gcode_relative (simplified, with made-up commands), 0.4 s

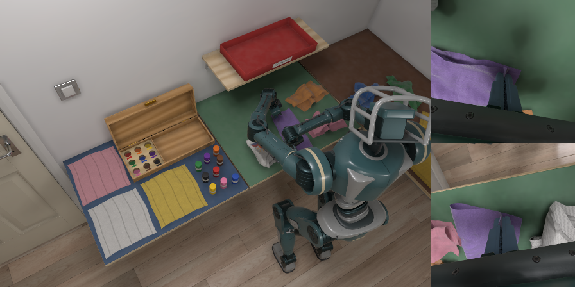R 348 70 24, 11 -34 -93, -21 91 -36, 2. L 574 71 23, 0 -34 -94, 100 2 -1, 2. Base. Camera -435 775 1570, 51 -18 -84, -31 -95 2

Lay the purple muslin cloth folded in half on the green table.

T1 G91 G1 X0.1 Y0.2 Z-0.6 A0.0 B0.0 C0.0 S19.7
T2 G91 G1 X0.7 Y-0.6 Z-1.5 A0.0 B0.0 C0.0 S25.8
